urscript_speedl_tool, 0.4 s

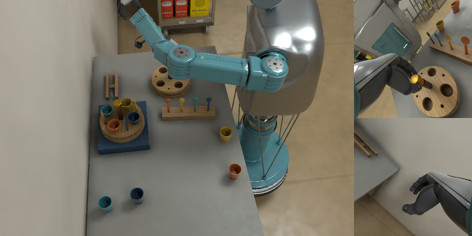R -237 1033 1350, 1 100 0, -98 1 -20, 44, tips 15 17 125, 21 76 126, 5 76 125. L -50 1030 1036, 0 100 0, -99 0 14, 26, tips 15 -26 124, 21 -68 125, 4 -67 125. Base. Camera 1170, -1 81 59, 100 2 0

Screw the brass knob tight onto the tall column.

speedl(in_tool([0.000, 0.000, 0.000, 0.00, 0.00, 0.00]), a=5) # right
rq_move(136) # right
set_thumb([0.000, 0.000, 0.000]) # right
set_index([0.000, 0.000, 0.000]) # right
set_middle([0.000, 0.000, 0.000]) # right
speedl(in_tool([0.000, 0.002, -0.001, -0.01, 0.01, -1.51]), a=5) # left
rq_move(166) # left
set_thumb([0.000, 0.011, 0.001]) # left
set_index([0.000, -0.011, 0.001]) # left
set_middle([0.000, -0.010, 0.000]) # left
set_base([0.000, 0.000, 0.000])
